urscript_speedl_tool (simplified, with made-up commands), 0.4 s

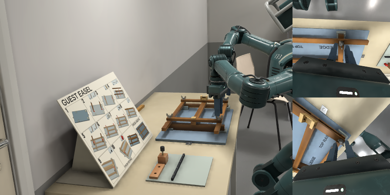R 366 445 1662, 0 100 0, 85 0 53, 24. L 274 445 1379, 0 100 -1, -48 0 -88, 24. Base. Camera 1323, -2 26 97, 100 6 0

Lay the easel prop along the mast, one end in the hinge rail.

right: speedl(in_tool([0.000, -0.001, -0.092, 0.00, 0.00, 0.00]), a=5)
right: rq_move(198)
left: speedl(in_tool([0.001, 0.001, -0.095, 0.00, 0.00, 0.00]), a=5)
left: rq_move(200)
set_base([0.000, 0.000, 0.000])
